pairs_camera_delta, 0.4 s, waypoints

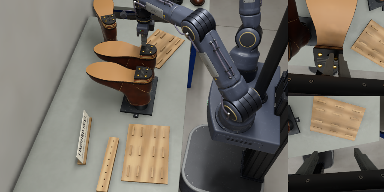R 143 -442 1522, 1 64 77, 27 -74 61, 82. L 1 -248 1401, 1 64 77, 15 -76 63, 9. Base. Camera 1189, -1 -63 -77

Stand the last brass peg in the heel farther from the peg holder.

R: position x=+0 y=+0 z=+0 rotation rx=+0.0 ry=+0.0 rz=-0.1 | L: position x=+0 y=+2 z=+1 rotation rx=+0.1 ry=+0.0 rz=+0.0 grip=+11 | base forward=+0 left=+0 turn_left=+0.0
